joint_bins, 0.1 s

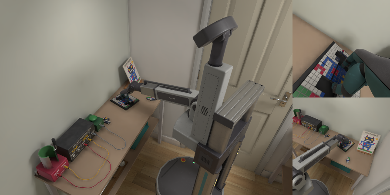R joints -7 78 116 -6 -42 8, 737 83 28, -1 -3 -100, 100 3 -1, 23, tips 15 16 122, 15 76 123, 7 33 70, -8 28 64, -17 31 56. Torso joints 703. Base. Camera -411 1045 1227, 53 -58 -62, -73 -68 1

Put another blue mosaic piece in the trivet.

128 128 128 128 128 128 21 128 128 128 128 128 128 128 128 128 128 128 128 128 128 128 128 128 128 128
